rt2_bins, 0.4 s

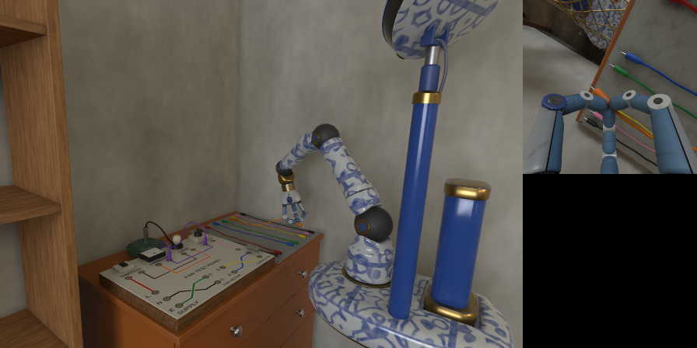R 439 -227 987, -32 0 -95, 95 -6 -32, 5, tips 0 -13 130, 9 3 132, -8 3 132. Base. Camera -158 940 1439, 55 -81 -18, -82 -57 4

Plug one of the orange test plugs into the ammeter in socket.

0 122 128 213 117 78 130 255 128 129 128 126 127 127 130 127 127 128 128 128
